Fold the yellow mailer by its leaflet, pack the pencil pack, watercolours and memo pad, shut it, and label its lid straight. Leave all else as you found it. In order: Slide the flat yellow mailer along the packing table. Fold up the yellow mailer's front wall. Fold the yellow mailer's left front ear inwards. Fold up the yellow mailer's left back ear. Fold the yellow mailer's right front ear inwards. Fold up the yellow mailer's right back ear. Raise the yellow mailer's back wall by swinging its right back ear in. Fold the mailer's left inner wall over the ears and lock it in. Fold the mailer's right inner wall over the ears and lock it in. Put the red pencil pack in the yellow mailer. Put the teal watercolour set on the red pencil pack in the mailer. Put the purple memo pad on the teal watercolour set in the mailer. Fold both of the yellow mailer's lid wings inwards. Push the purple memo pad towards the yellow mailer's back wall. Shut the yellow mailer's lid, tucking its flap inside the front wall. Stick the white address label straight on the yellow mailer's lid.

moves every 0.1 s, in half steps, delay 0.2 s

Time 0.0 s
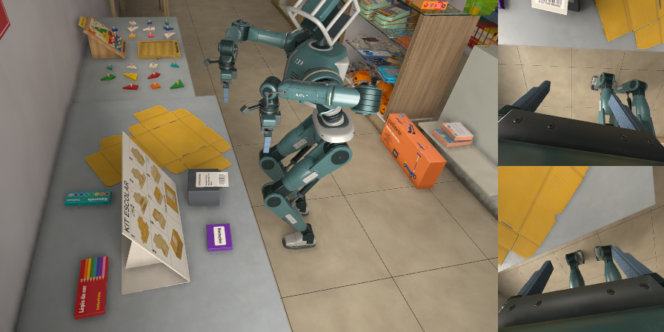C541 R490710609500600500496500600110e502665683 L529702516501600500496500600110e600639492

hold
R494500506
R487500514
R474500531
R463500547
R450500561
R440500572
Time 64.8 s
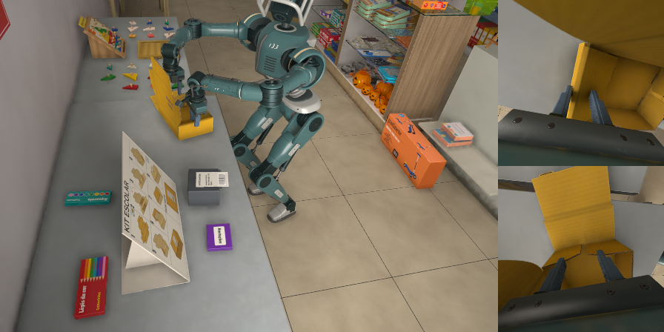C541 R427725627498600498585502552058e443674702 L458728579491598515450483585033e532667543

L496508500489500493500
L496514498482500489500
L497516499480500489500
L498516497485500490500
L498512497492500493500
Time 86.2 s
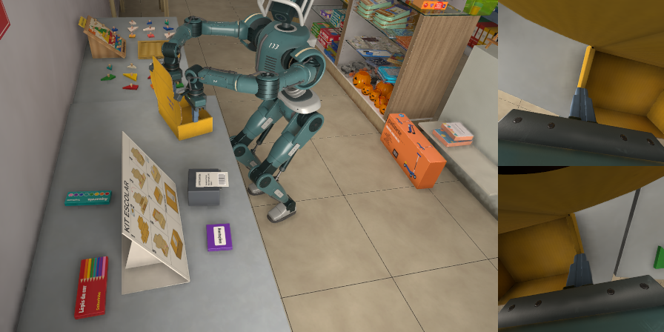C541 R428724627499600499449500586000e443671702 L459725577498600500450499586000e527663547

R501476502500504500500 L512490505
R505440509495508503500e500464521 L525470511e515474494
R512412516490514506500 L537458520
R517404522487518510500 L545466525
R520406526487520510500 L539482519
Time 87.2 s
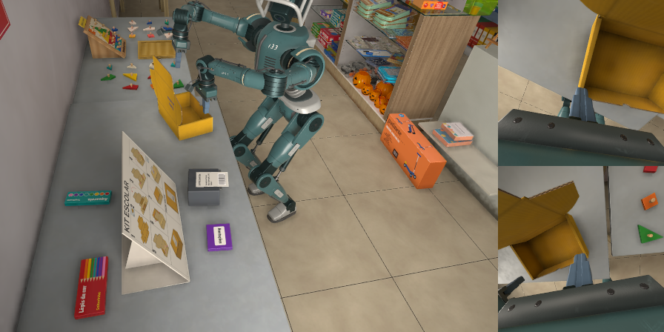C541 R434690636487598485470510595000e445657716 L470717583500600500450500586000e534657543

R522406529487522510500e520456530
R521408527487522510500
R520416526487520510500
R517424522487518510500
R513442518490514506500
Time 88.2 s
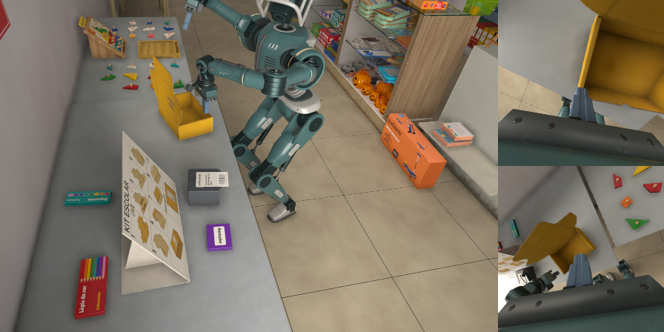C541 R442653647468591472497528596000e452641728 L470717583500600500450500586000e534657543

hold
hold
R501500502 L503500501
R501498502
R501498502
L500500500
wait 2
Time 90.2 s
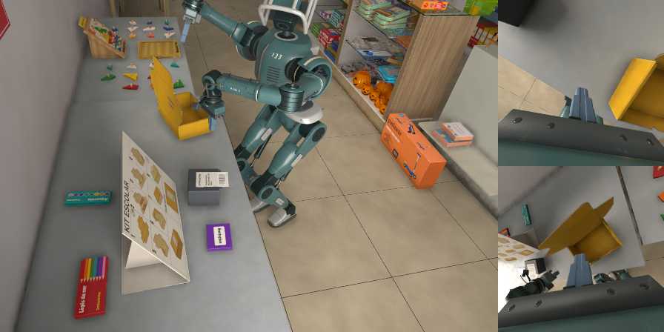C541 R444653609471591469486528595000e446641694 L480717549500600500440500580000e546657519

B522537529
B521536528
B520534526
B518531524
B517527521
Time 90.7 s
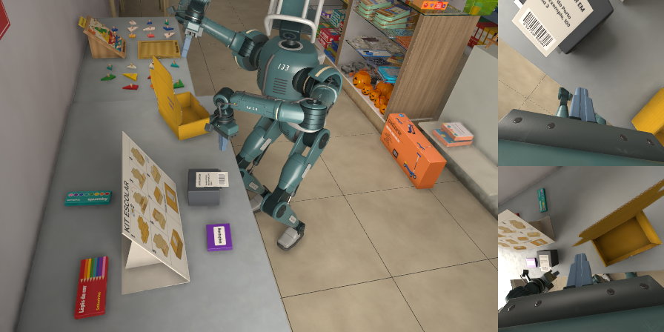C541 R451653574475591466476528593000e443641659 L493717518500600500432500573000e562657495

B514523518
B512519515
B509515512
B506509507
B502504503
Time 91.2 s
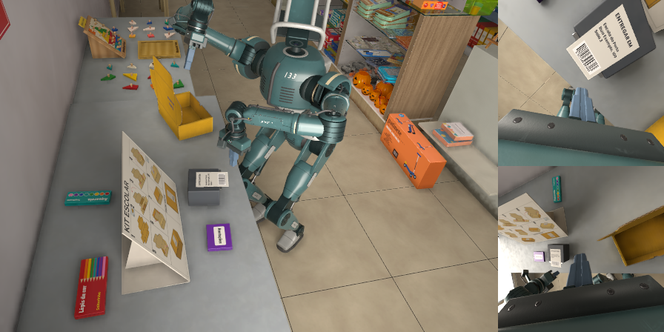C541 R457653552477591464469528591000e443641633 L503717498500600500427500568000e574657480

B503503503
B509508508
B517514514
B523521520
B529526524
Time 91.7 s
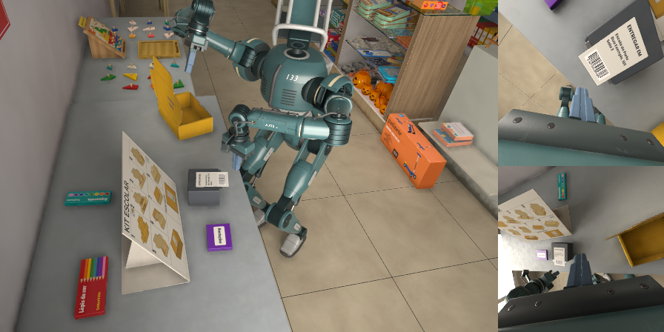C541 R458653545478590463467528590000e443641626 L505717492500600500425500566000e577657475

B533530529
B537533532
B539536534
B541537535
B540537535
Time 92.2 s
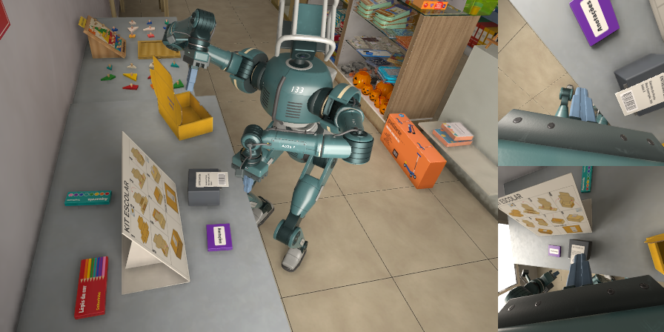C541 R464653511482591462458528586000e440641593 L516717464500600500419500558000e589657456

B539536534
B536533532
B533530529
B528525525
B523520520
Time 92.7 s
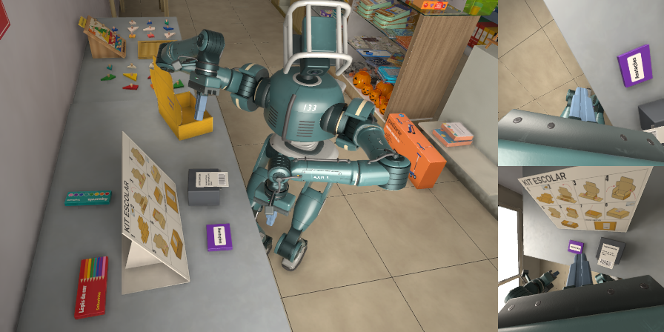C541 R476653470487591460447528580000e442641548 L534717430500600500412500548000e607657431

B516514514
B509508508
hold
hold
hold
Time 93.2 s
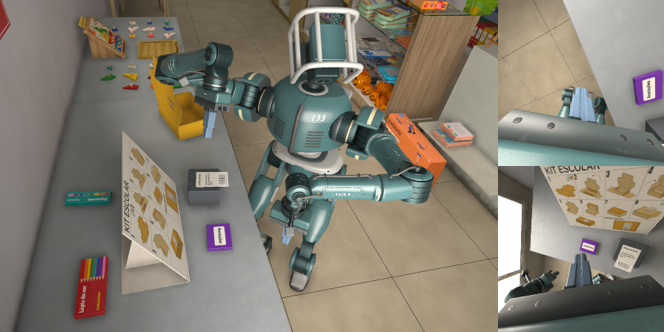C541 R483653453489591459443528577000e445641526 L543717416500600500410500543000e617657420

hold
hold
R485500502501498502540e500494512
R464500505505498504540e497492523
R437498507507496508540e493498525
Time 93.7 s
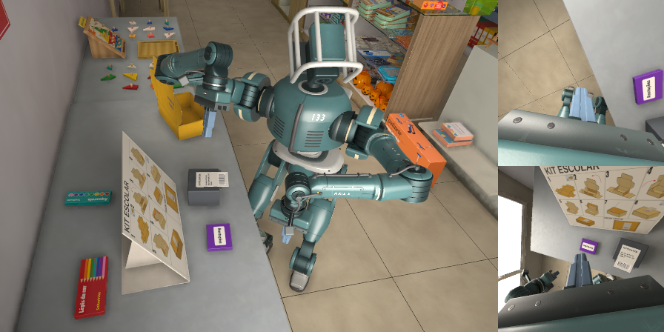C541 R482653454489591459443528577000e445641526 L543717417500600500410500543000e617657420

R414498508510494510540e491506524
R398500508511492512540e493500532
R394498508511492512540e495498531
R393496511511492515540
R392500509512492514540
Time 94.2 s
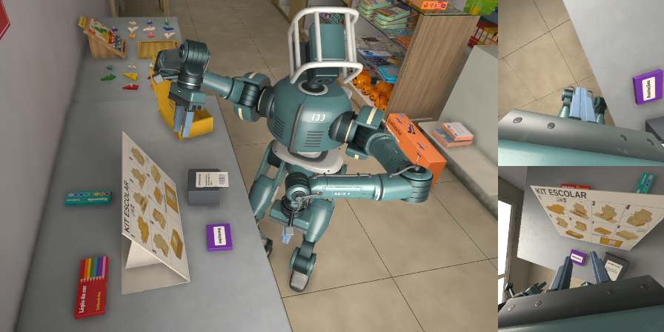C541 R461653455483592465437517576038e444640533 L543717417500600500410500543000e617657420

R392504509511492512532
R393506511510494510500
R395512515508498507500
R396520516508502502500
R397528518506504499500
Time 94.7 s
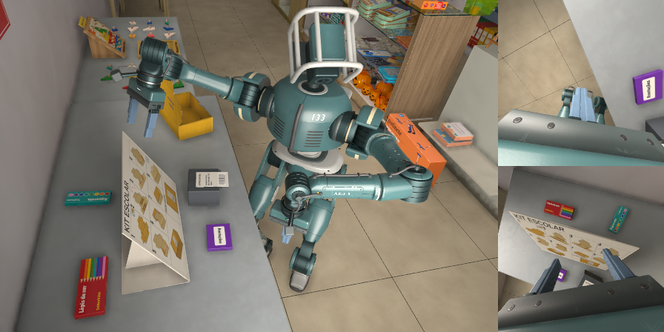C541 R432653457475593473431502572083e442642535 L543717417500600500410500543000e617657420

R400532519505506497500
R405532520504508495500
R413530518504508495500
R434522513
R457514506502502499500
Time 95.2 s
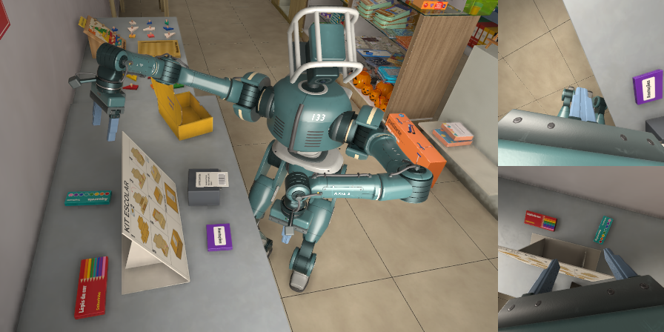C541 R405660462477595480435500576084e441646535 L543717417500600500410500543000e617657420

R479506503502502499500
hold
hold
hold
hold
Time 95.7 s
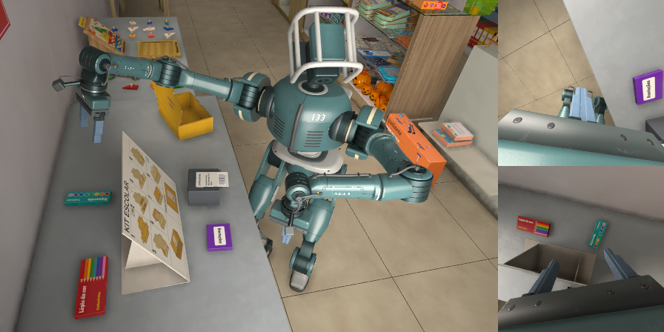C541 R397663463478596482436500577084e441647531 L543717417500600500410500543000e617657420

hold
R501498502
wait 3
R493510504500504500500
R484522512502508499500
R470542520502512496500
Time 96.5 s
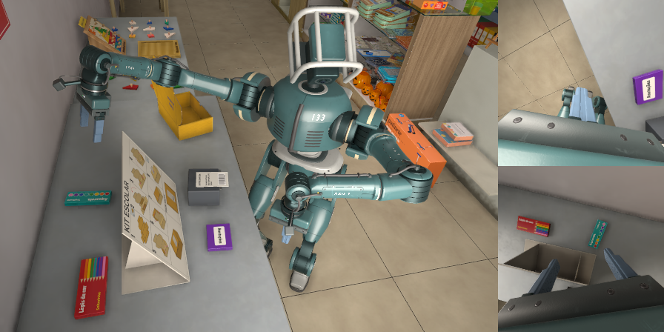C541 R397663464477596481436500577084e441647532 L543717417500600500410500543000e617657420

R458556527502516496500
R449566532502520496500
R447570536503522494500
R448572535503522494500
R451574531502522496500
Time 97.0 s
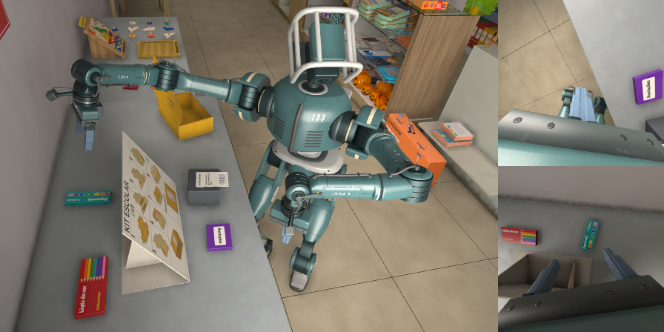C541 R386676470478597487448500585084e439652534 L543717417500600500410500543000e617657420

R457580525501522495500
R467586519500520496500
R479590508498520497500
R488592503498520497500
R492588498497518495500
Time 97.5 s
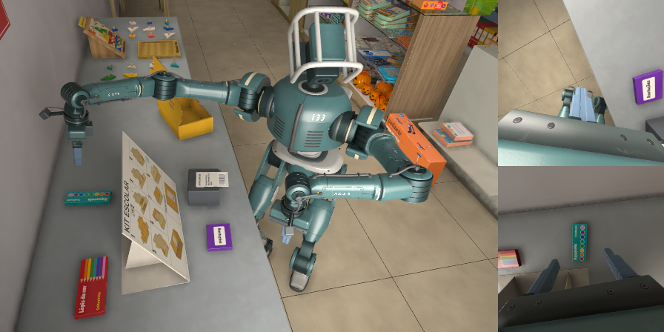C541 R375698476481598492466501594084e437660533 L543717417500600500410500543000e617657420

R492580498496516498500
R495560499496512498500
R497540499499508498500
R497518499
hold
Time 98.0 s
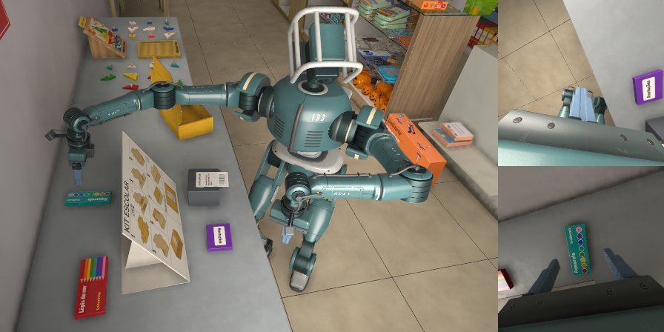C541 R373719476484598492480505598084e436669533 L543717417500600500410500543000e617657420

hold
hold
R502512496e501500502
R507526492e501502502
R511544487500502500500
R513556486
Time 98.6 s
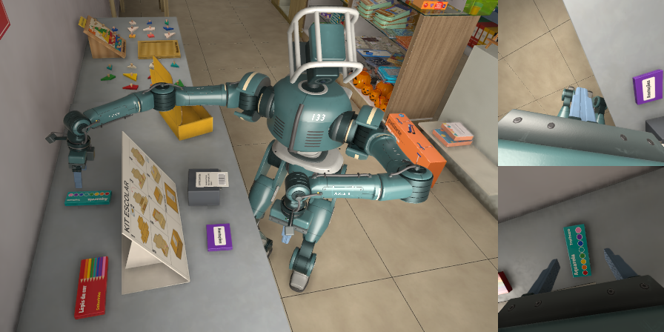C541 R373721476484598492481505598084e436670532 L543717417500600500410500543000e617657420

R511560487
R507552492
R502544496
R500536500
R500526500
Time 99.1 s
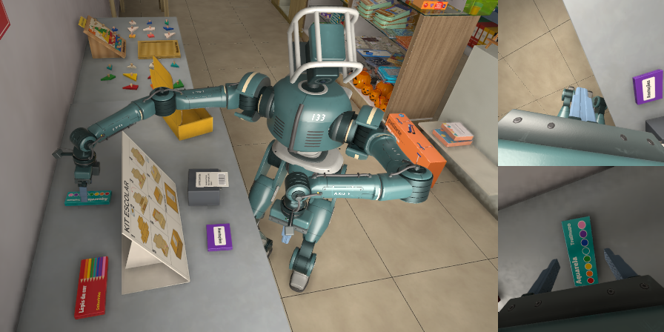C541 R375735472484598492482505598084e436675531 L543717417500600500410500543000e617657420

R500516500
R500510500
hold
hold
hold
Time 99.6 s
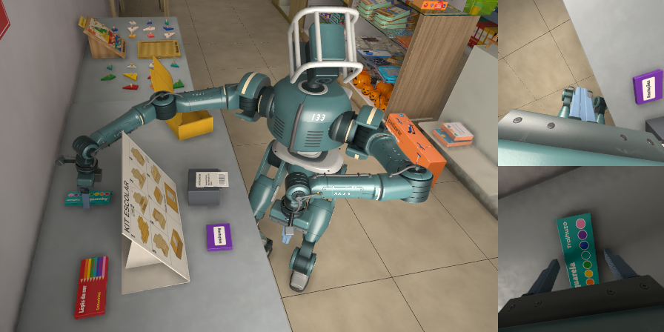C541 R375741472484598492482505598084e437678530 L543717417500600500410500543000e617657420

R502498499501500502497
hold
R500500500500500500497
R498500501500500500497
hold
R500500500500500500497
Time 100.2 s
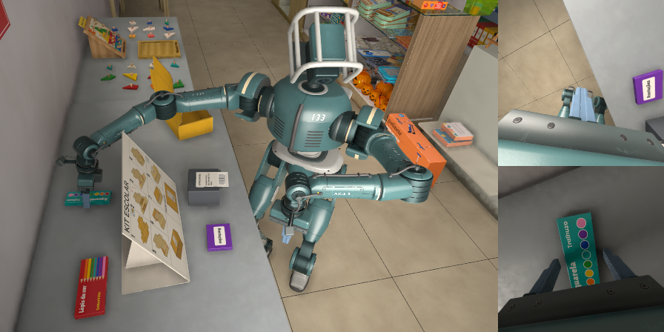C541 R375741472483598492482504598080e437678530 L543717417500600500410500543000e617657420

hold
R500500500500500500497
hold
R500500500500500500497
hold
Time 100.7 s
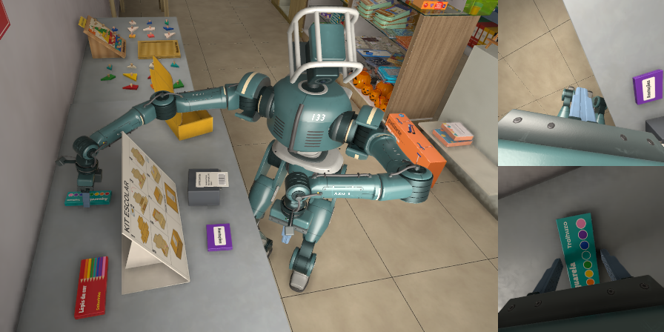C541 R375741472483598492482504598072e437678530 L543717417500600500410500543000e617657420

R500500500500500500497
hold
R500500500500500500497
hold
R500500500500500500497
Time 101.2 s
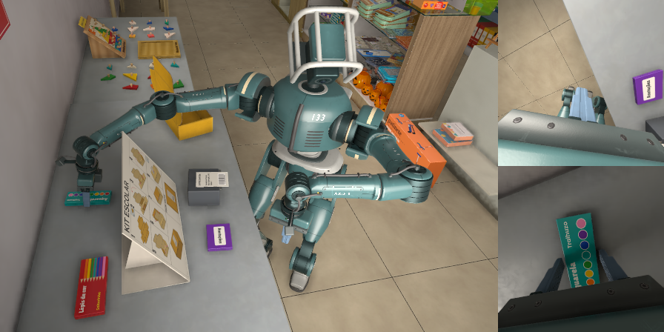C541 R375741472483598493482504598066e437678530 L543717417500600500410500543000e617657420

hold
R500500500500500500497
hold
R500500500500500500497
hold
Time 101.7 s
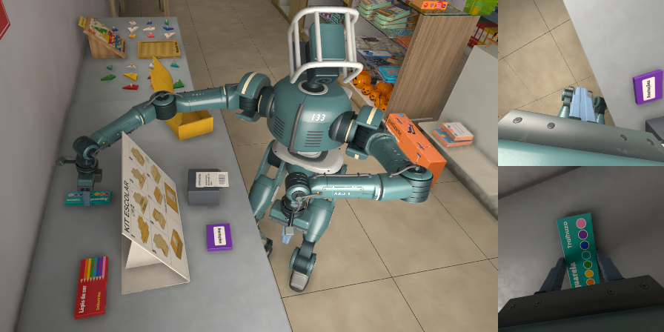C541 R375741472483598493482504598057e437678530 L543717417500600500410500543000e617657420

R500500500500500500497
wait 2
R498488501 L509498492500502500540
R496474505 L519496482498506501540
R494452506 L534492467498510501540
R492434507499500498500 L546490455498514501540
R491422508499498498500 L556490445497516502540
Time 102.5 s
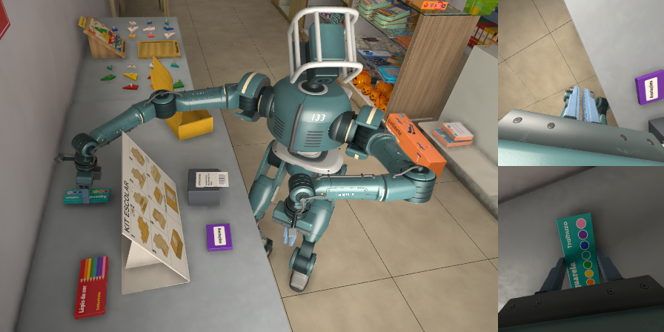C541 R375737473483598493482504598056e437677530 L546716414499600499411500545011e620657420

R492416509500496500500 L559490443497518502540
R496410509501490502500 L561488442497518502540e553500511
R502404511502486503500 L561488442497518502540
R506398510505482504500 L559486443497518502540
R510394510505480504500 L559488443497518502539
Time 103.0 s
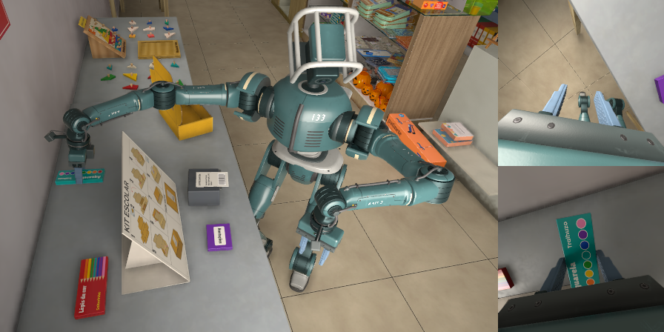C541 R373715475483598491477504597056e436668532 L561714400497600497419499559056e633658422

R515394505503478505500 L561488442497518502500
R521394500500478504500 L561488442497518502500
R527396491499480505500 L559488443497518502500
R533398485499480505500 L560490444497516502500e525498511
R538402482499478505500 L563490450497516502500
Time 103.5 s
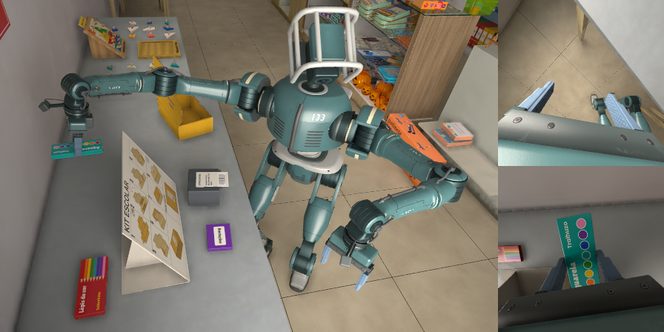C541 R377686477480598490459501591056e438657534 L577710384494600495430499572100e644661425

R544406479497478506500 L567492456497514502500
R556420477495480507500 L573496467498512501500
R569434476495482507500 L579498477498508501500
R582448473493484508500e502484531 L581498483498508501500
R592458472493484508500 L583500487498506501500
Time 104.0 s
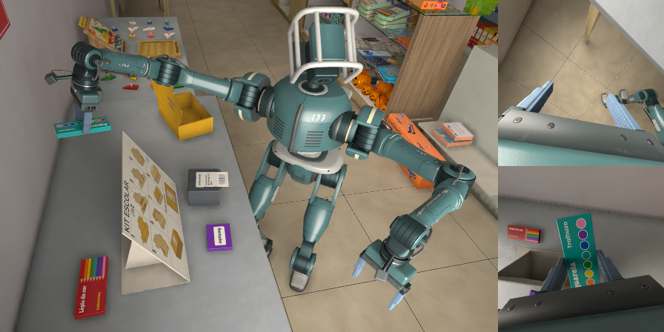C541 R390662472476596483442500581056e440647534 L595708373491599494440499580100e651662429

R598466473493484508500 L583500487498506501500
R600470472492486507500 L583500487498506501500
R601476471493486504500 L583500487498506501500e533504525
R604486472497486502500 L585500488498506501500e530504524
R605494474497488502500 L584500489499506503500e525506520
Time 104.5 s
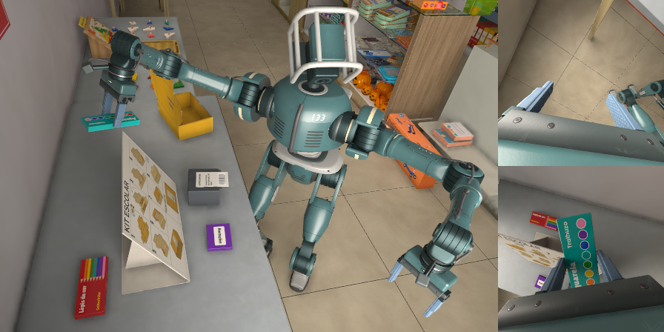C541 R416652465472592474431500572056e440644541 L618708369489599493445500584100e662665435

R605502474498488501500 L583502487499506503500e520504518
R608502475498488501500 L583500487498506501500
R606502476498488501500 L583500487498506501500
R602500476498488501500 L584500489500508500500
R594502478498490501500 L582500490500508500500
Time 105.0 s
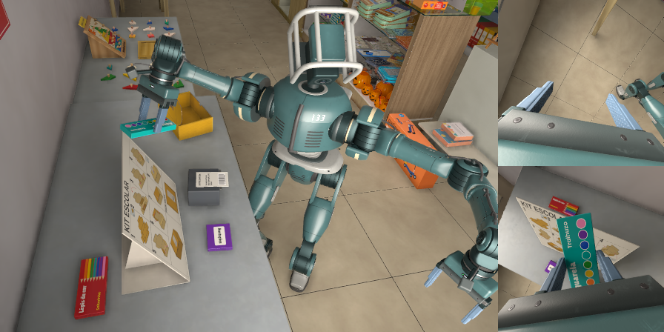C541 R445651459473591469423499564056e442642539 L640708366486599492451500587100e668666441

R571502482499492498500e511482480 L576500488498506501500
R545502490499494498500 L570500489498504501500
R520500495 L553500492500504500500
L534500494
R500500500 L516500495
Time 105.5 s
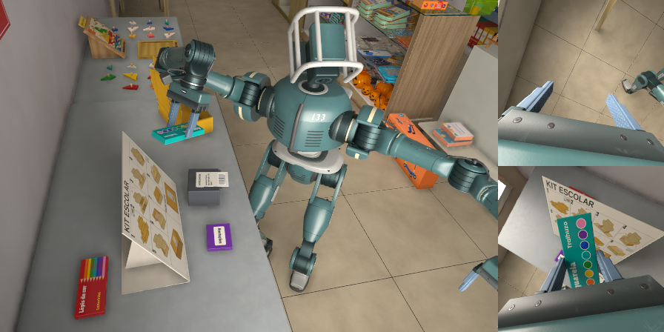C541 R464652455475591466418500558056e445638533 L661708363484598493456500590100e669666442

hold
L500500500498500501500
hold
hold
hold
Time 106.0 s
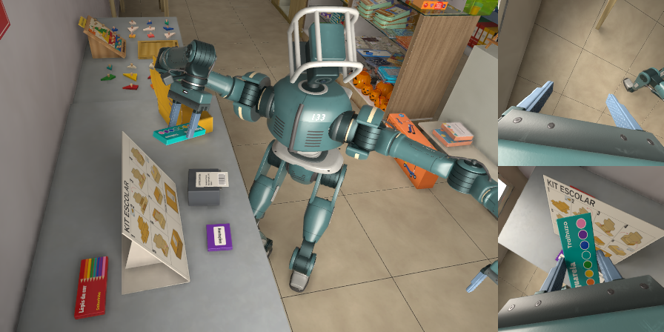C541 R464652455476591466418500558056e445638532 L664708363484598492456500590100e668666441

B500501497
B500503493
B500506488
B500509483
B500512478
B500515473
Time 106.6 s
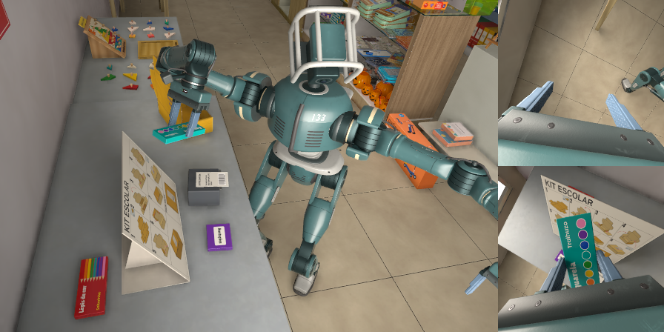C541 R464652456475591466420500559056e446638534 L662708361484598493458500591100e667666438

B500517468
B501519464
B501522460
B501524455
B501526451
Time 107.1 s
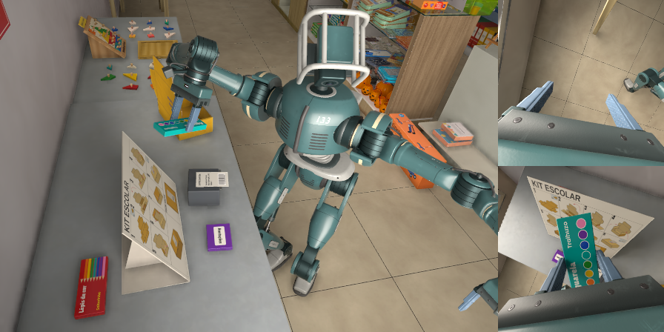C541 R463652464472591469426500568056e454638543 L650708348483598494468500595100e664666424

B501528447
B502530444
B502532441
B502533438
B502534435
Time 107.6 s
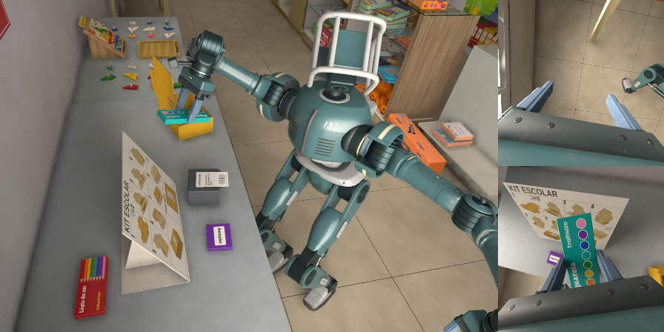C541 R464652477466591475440500580056e470638557 L626708328483598498486500599100e654666401

B502536432
B502537430
B503538428
B503539427
B503540426
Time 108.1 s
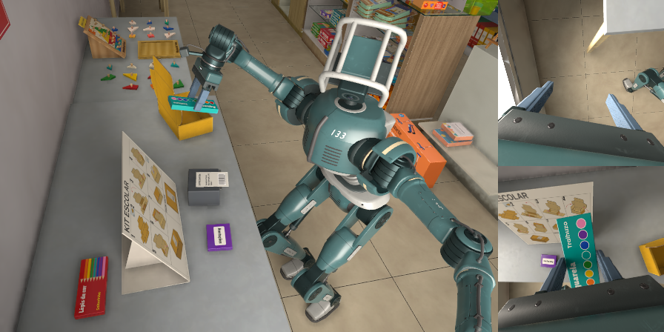C541 R469652494461591484462500592056e494638570 L589708309483598502511500599100e634666373

B503540425
B503540425
B503540424
B503540424
B502540425
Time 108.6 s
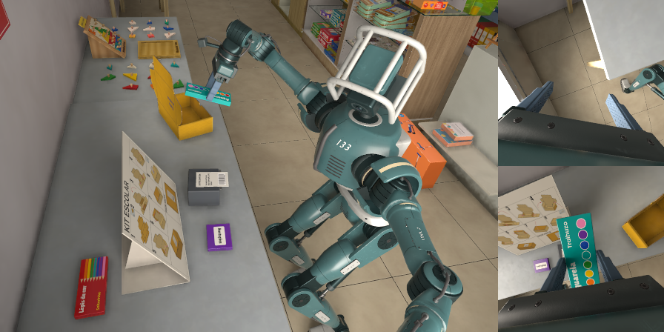C541 R479652510458591495489500599056e524638576 L544708300484598507538500592100e605666349

B502539426
B503538427
B503538429
B502537431
B502536433
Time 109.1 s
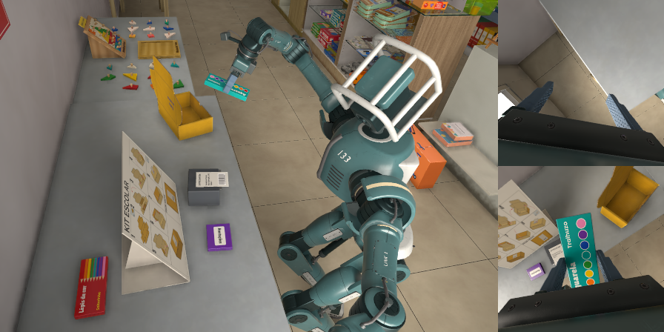C541 R494652524458591507517500599056e556638575 L497708304486598511562500578100e569666334

B502534435
B502533438
B502532441
B502530444
B501528448
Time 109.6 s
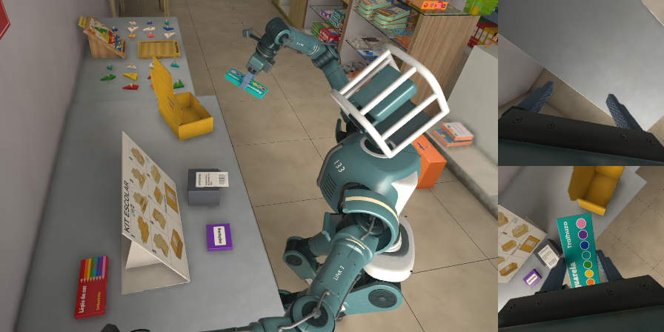C541 R510652532462591517541500591056e582638566 L458708318490598514580500560100e535666329

B501525452
B501523455
B501521459
B501519464
B500517469
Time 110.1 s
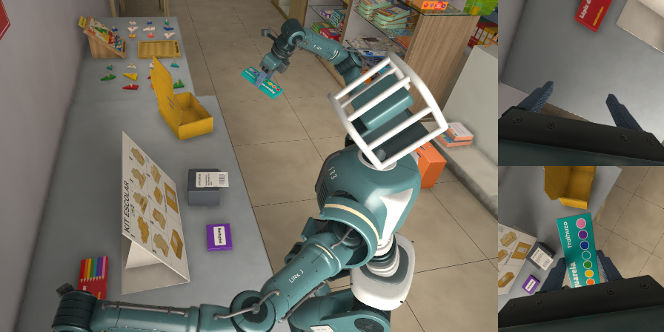C541 R523652535466591524558500582056e600638555 L431708335492598516590500544100e509666331

B500514474
B500512479
B500509483
B500506488
B500503493
